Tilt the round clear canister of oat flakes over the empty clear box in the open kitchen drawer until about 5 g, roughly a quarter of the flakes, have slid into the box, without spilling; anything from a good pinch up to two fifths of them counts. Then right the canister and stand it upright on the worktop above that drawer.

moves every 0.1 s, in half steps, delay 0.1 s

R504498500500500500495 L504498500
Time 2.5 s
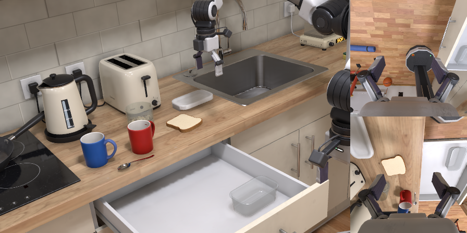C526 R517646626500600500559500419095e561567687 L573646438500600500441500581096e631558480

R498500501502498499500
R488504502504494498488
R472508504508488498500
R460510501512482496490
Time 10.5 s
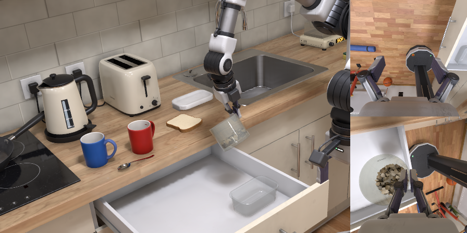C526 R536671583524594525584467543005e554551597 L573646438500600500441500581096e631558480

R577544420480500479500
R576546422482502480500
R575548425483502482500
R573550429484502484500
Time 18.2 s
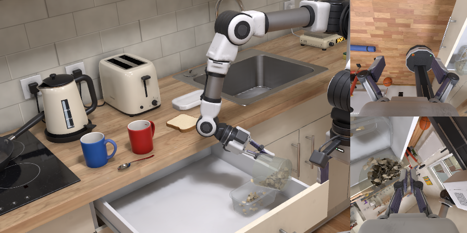C526 R556697560583550476550451571005e538598589 L573646438500600500441500581096e631557480

R488502511482500480500
R491502509486500483500
R495500507489500488500
R498500505493502492500
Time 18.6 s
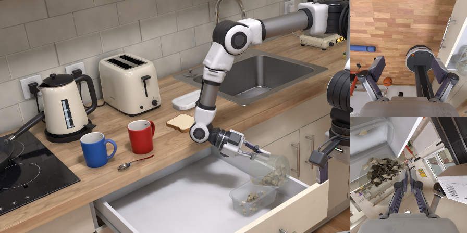C526 R553698562589536472543452576005e536607592 L573646438500600500441500581096e631557480

hold
hold
hold
hold
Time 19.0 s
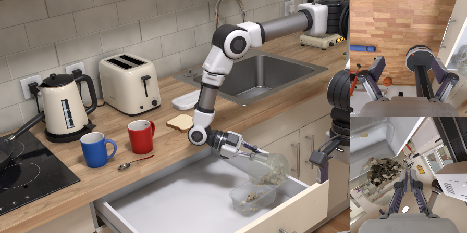C526 R553698562590532470542453577005e535609593 L573646438500600500441500581096e631557480

hold
hold
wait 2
R508496498506498506500
R512494493509498513500
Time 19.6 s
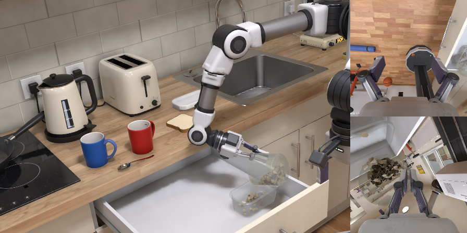C526 R553698562590532470543453577005e536609593 L573646438500600500441500581096e631557480

R518492488517500523500
R520494487521500527500
R524494485523500531500
R523494483524498532500
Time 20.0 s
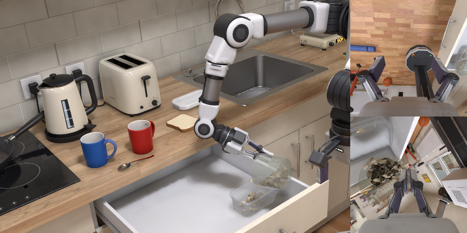C526 R556697560584548476549450571005e537600590 L573646438500600500441500581096e631557480

R523494483525500534500
R523494483525500534500
R525492484525500534500
R525486484526498531500
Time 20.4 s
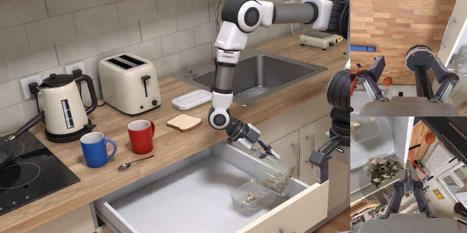C526 R560697556571569486561451562005e543586582 L573646438500600500441500581096e631558480

R524480485526500531500
R521472484525500534500
R512464493525500534500
R502458508524498532500
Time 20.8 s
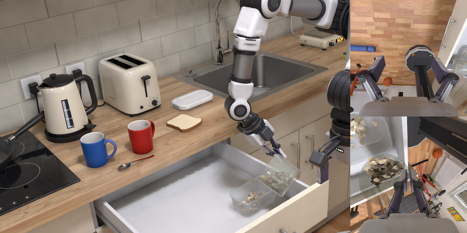C526 R564693553553585500571455554005e556574570 L573646438500600500441500581096e631558480

R486452537526500531500
R475446563526500531500
R470444580526502531500
R470446587527502533500
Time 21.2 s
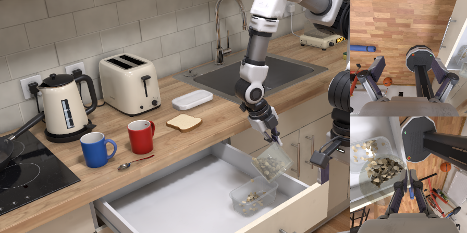C526 R562685559536592513580462547005e567562567 L573646437500600500441500581096e631558480

R464448590529502532500
R458452591529502532500
R446454593529504532500
R434460593529504532500
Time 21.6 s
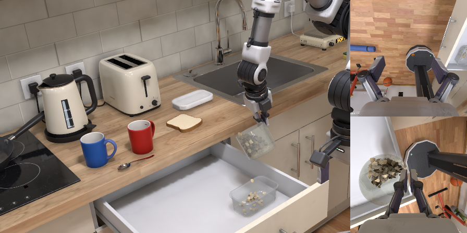C526 R554674578515594531588473538005e571550574 L573646438500600500441500581096e631558480

R423464589528504530500
R415468587527504529500
R408472582526504527500
R406476578525502525500
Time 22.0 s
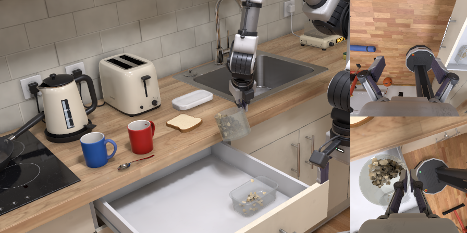C526 R541668593501590544593483532005e564546587 L573646438500600500441500581096e631558480

R401480574521502523500
R398484569520504521500
R397488565519504519500
R394490564518502517500
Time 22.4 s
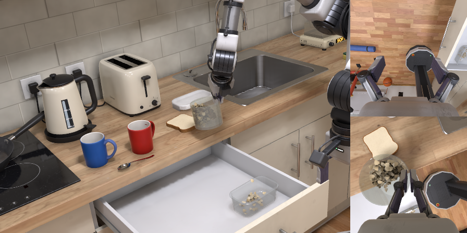C526 R519664609490581557596493527005e553549602 L573646438500600500441500581096e631558480

R394492560515502515500
R393494558512502514500
R394496555507502510500
R391498555505502504500
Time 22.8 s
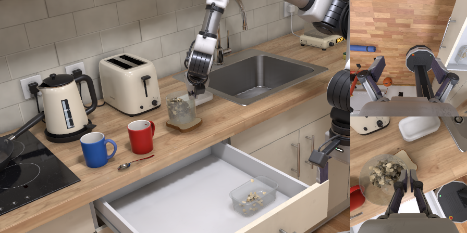C526 R499663620485575564597499524005e544557613 L573646438500600500441500581096e631558480

R391504550504502503500
R391512547504502503500
R402522542502502504500
R414528535501502502500
